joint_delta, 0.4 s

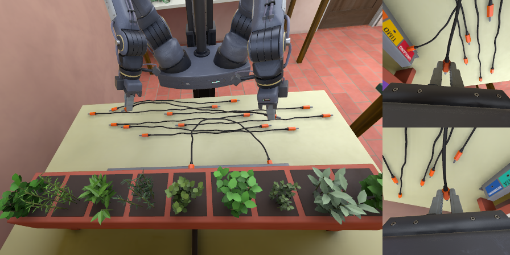R joints -23 17 -20 122 -56 45 103, 413 -283 150, 22 -36 -91, 85 52 0, 14. L joints -36 35 -33 98 -23 51 89, 494 212 153, 11 27 -96, -93 38 0, 14. Torso joints 504. Base. Camera 868 2 583, -61 -9 -78, -1 99 -10

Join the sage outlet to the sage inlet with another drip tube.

R454521568435549544396486 L526450545460483536326486 B500500500
